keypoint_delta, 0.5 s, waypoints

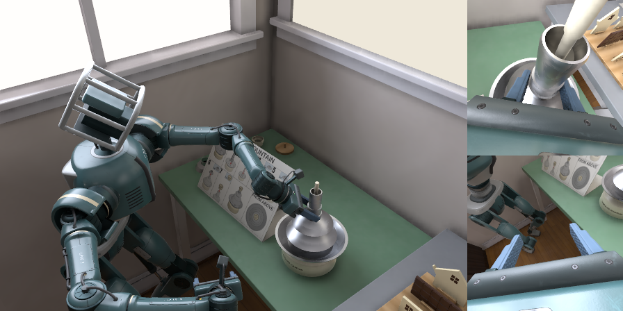R -77 922 703, -15 56 81, 98 -2 19, 85. L 234 948 982, 79 61 1, 2 0 -100, 52. Base. Camera 1167, -2 59 81, 100 3 0

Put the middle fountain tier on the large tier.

R500500500500500500500501500 L500500500501501473500499527
